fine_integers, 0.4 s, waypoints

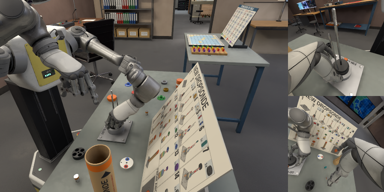R 554 -249 292, 0 0 -100, 100 0 0, 73, tips 9 -10 133, 17 112 134, 6 47 81, -11 43 72. L 554 -84 62, -38 18 -91, 40 92 1, 44, tips 12 -9 134, 17 -93 136, 7 -47 80, -11 -43 71. Base. Camera 933 -574 566, -38 77 -52, 90 43 -1
55384,-24900,29194,-22200,-22206,19,7346,875,-1009,13302,1669,11225,13389,625,4688,8060,-1115,4300,7202,55374,-8411,6190,-5494,-26547,-1412,4445,1177,-907,13410,1667,-9276,13578,688,-4667,8015,-1112,-4348,7139,0,0,0

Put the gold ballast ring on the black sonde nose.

55396,-24981,29159,-22199,-22202,26,7374,877,-993,13308,1664,11230,13385,624,4687,8049,-1113,4301,7192,60284,-8011,9087,-5527,-26595,-1495,3656,1277,-1508,13410,1567,-8576,13578,688,-4713,7989,-1111,-4348,7149,20,14,-7
